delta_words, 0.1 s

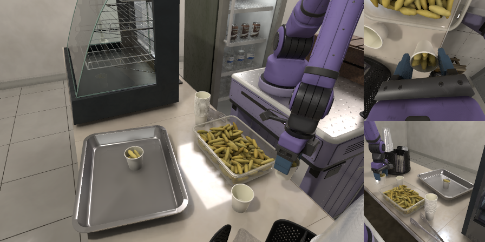R 293 451 456, 0 100 -1, 71 1 70, 58. Camera 569, 1 58 82, 100 -1 0

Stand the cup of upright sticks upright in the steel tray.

R up 21 tipaway 0 close 4
